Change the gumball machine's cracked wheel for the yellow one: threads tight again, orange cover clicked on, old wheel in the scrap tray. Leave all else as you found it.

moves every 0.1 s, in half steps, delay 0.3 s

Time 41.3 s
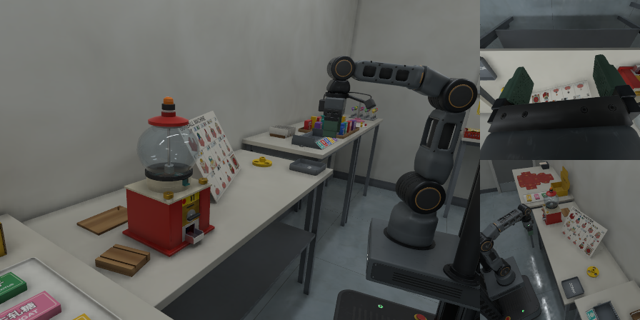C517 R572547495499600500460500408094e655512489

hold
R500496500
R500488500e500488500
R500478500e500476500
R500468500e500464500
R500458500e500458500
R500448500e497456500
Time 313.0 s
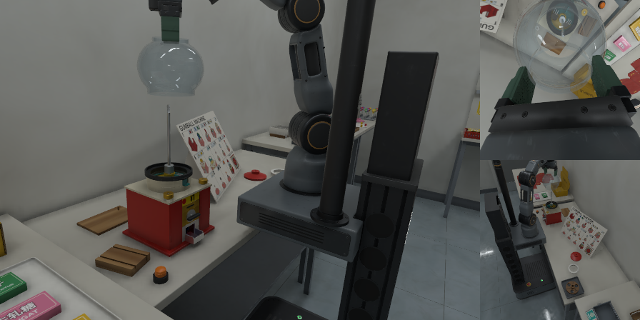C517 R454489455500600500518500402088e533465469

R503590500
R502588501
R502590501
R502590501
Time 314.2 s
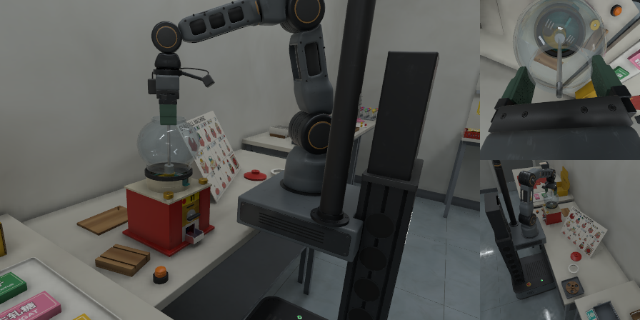C517 R453536454500600500518500402088e534465469

R500500500
R497502500
R497508500
R500512500
R500516500
R500516500
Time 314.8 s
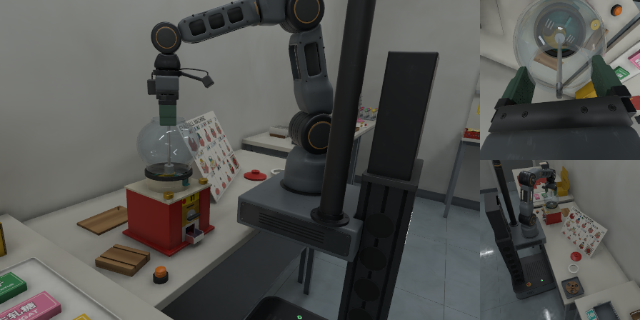C517 R453536454500600500518500402088e533465469

hold
hold
hold
hold
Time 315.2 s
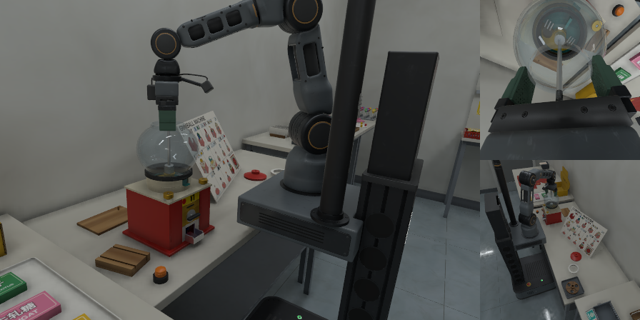C517 R453539454500600500518500402088e532466469

R500500500502500501510
hold
hold
R500502500500500500500
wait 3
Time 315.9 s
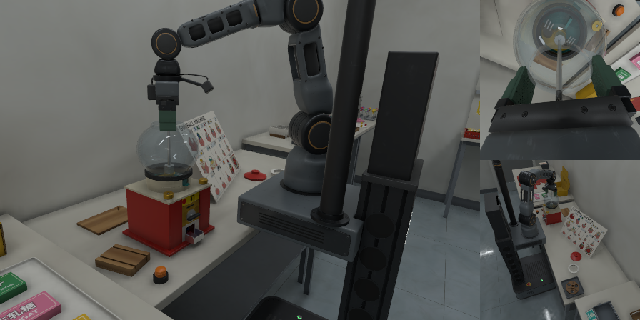C517 R453539454500600500518500402088e532466469

hold
R500474500
R500446500
R500424500
R500418503500500500493
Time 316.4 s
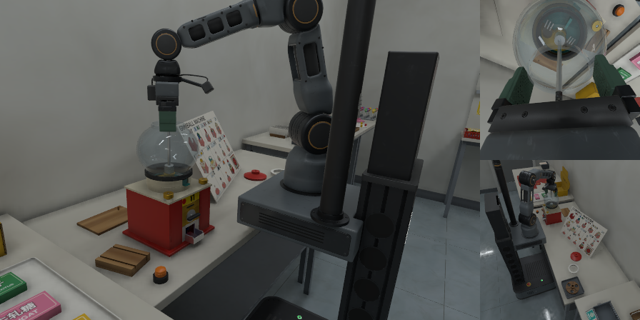C517 R453539453500600500518500402094e532466469

R507428513
R521448529
R541474552
R558494575500500500493
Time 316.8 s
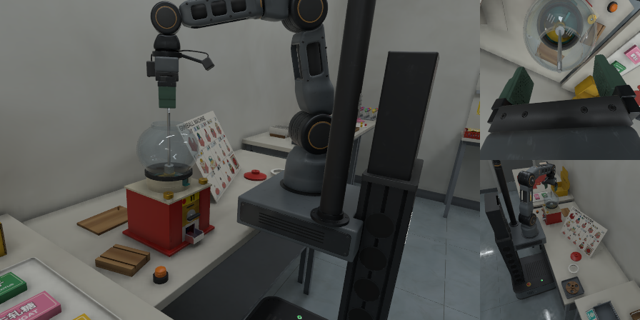C517 R453523454500600500518500402094e535465469

R566512587500500500493
R567522590501500498493
R567530590501500498493
R568534588500500500493
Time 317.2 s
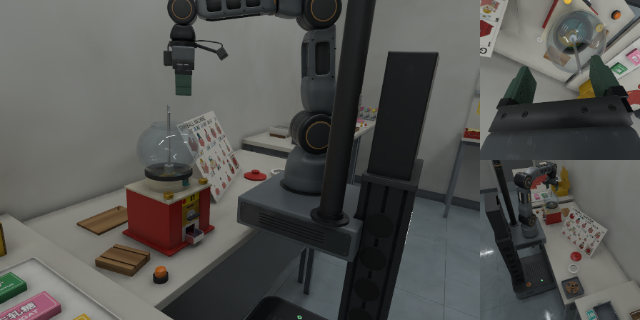C517 R463519466499600500518500402080e545463472

R566538587500500500493
R565542586501500498493
R565544586501500498493
R566544587501500498493
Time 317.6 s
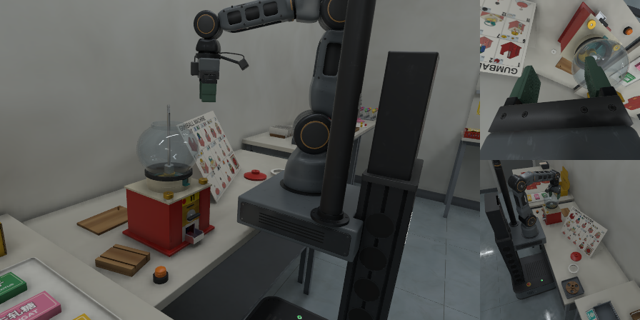C517 R477525485499600499518499402066e558463471

R565546586501500498493
R565548586501500498493
R563548585502500501493
R565550586502500501493
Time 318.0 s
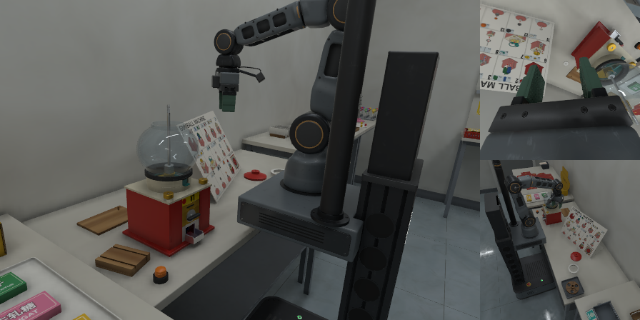C517 R490534503500600499518499402052e563464467

R563552585501500498493
R563554585501500498493
R562554584501500498493
R563554582501500498493
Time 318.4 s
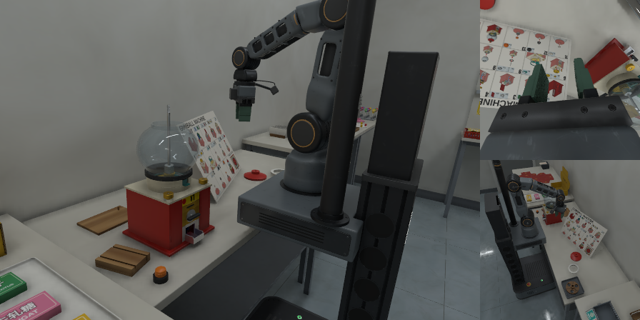C517 R504545521499600499518500402038e560464464

R563556582503500500495
R560556582
R560560582
R560562582500500500500
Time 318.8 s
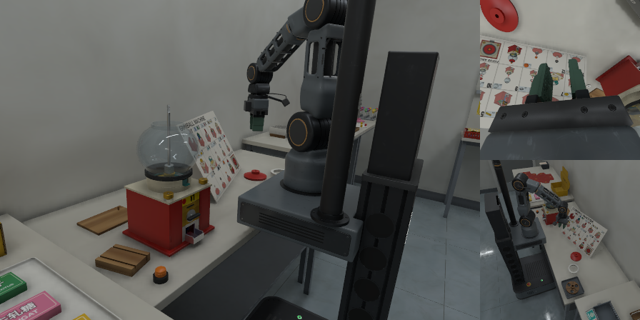C517 R517556538500600499518499402026e551463472

R560562580
R560564580
R558566578
R558568578
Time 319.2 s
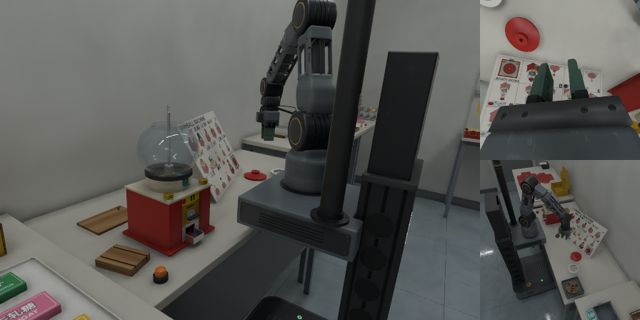C517 R530568555499600499518500402026e547465489

R555572576
R553576572
R550580567
R543580559
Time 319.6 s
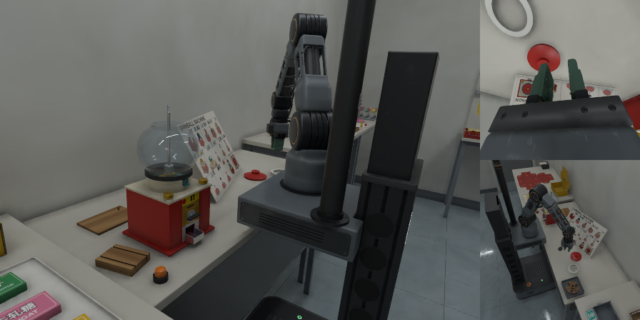C517 R542582571499600499518499402026e548472508

R529570541
R516552522
R505530509
hold
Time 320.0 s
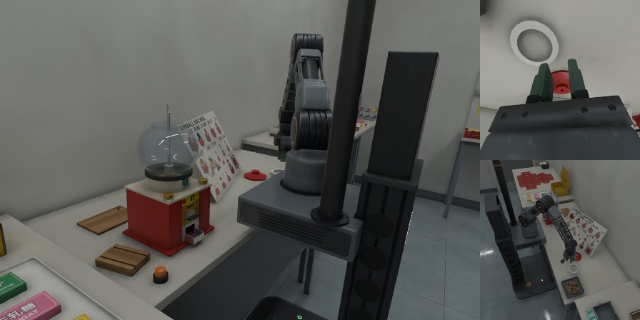C517 R552598584500600499518499402026e551484526

hold
hold
R498518499
R498538499
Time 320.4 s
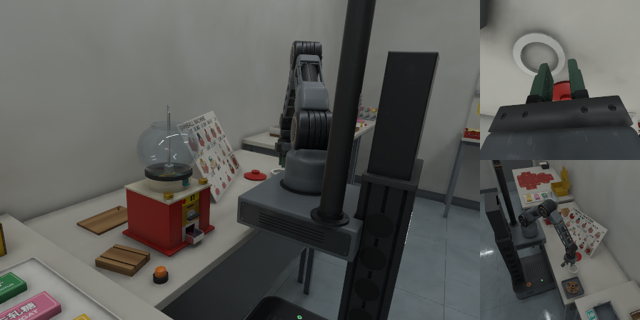C517 R553603586500600500518500402026e552489531

R498546499
R499544502
R498536499
R498528499
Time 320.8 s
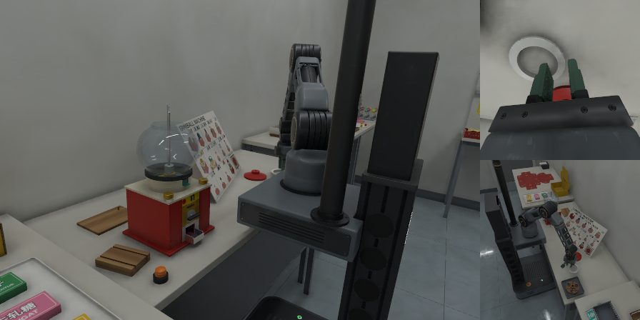C517 R553608586500600500518500402026e552491533

R500514500
R500504500
hold
R500500500500500500474
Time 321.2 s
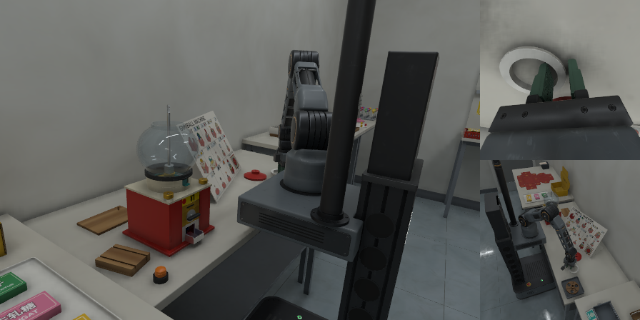C517 R553615586500600500518500402026e552496536

R500500500
hold
hold
hold
hold
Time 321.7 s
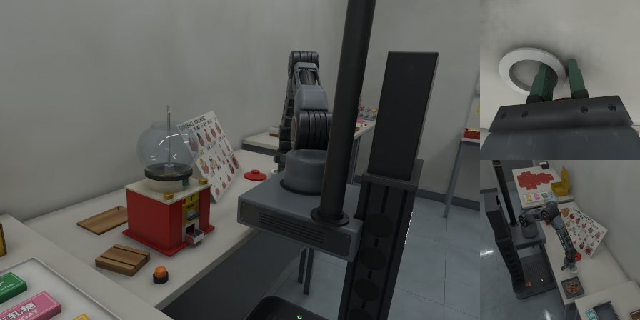C517 R553615586500600500518500402024e552497537

R500496500
R500480500
R500462500
R500454500
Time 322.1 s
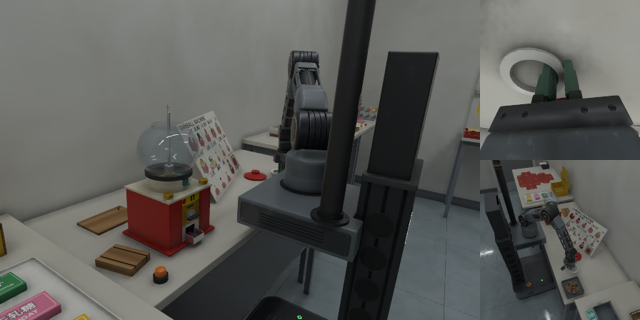C517 R553615586500600500518500402015e552497537

R500456500
R500472500
hold
hold
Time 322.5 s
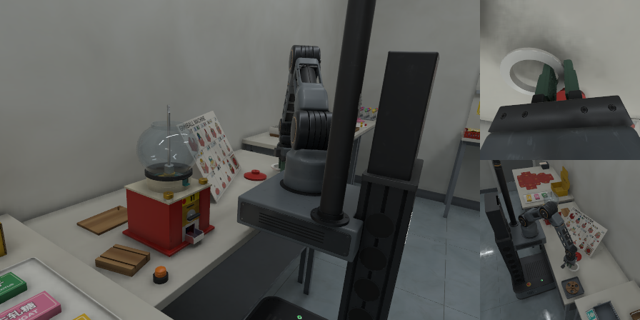C517 R553608586500600500518500402015e552493533

hold
R495478494
R489456484
R477436467
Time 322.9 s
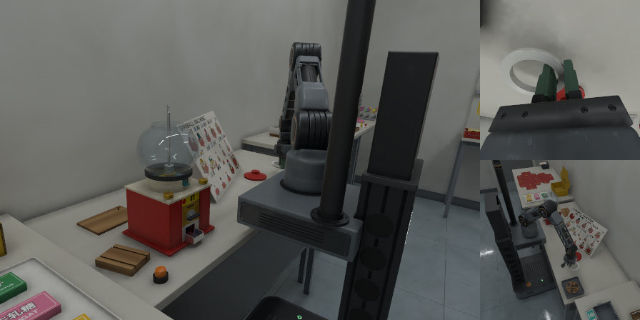C517 R553605586500600500518500402015e552490532

R465428450
R457426438
R453428433
R451432429
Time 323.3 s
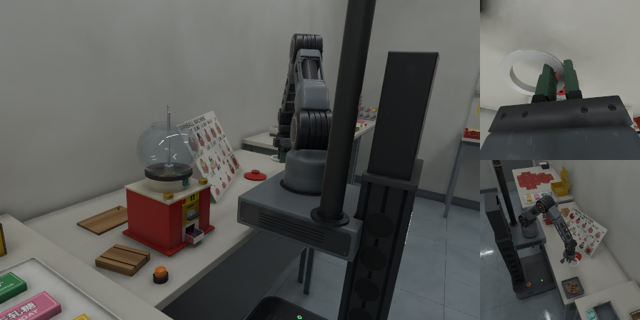C517 R549595581500600500518500402015e551484526

R449434425
R448438424
R448440424
R446442423
